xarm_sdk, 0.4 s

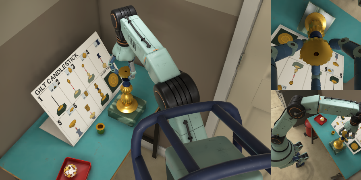R 428 -301 269, 0 1 -100, 5 100 1, 53, tips 0 -34 146, 30 17 146, -30 18 146. Base. Camera 1 430 1144, 30 -57 -76, -89 -47 0
arm.set_servo_cartesian([428.2, -300.7, 268.9, 179.4, -0.3, 177.4])
arm.set_gripper_position(317)
arm.move_thumb(0.0, -33.6, 146.5)
arm.move_index(30.0, 17.2, 146.0)
arm.move_middle(-30.5, 17.5, 146.4)
base.move(0.0, 0.0, 0.0)

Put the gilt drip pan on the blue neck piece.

arm.set_servo_cartesian([427.8, -299.9, 251.1, 179.4, -0.3, 177.4])
arm.set_gripper_position(227)
arm.move_thumb(0.0, -21.5, 142.8)
arm.move_index(15.5, 8.7, 141.4)
arm.move_middle(-15.4, 8.3, 140.9)
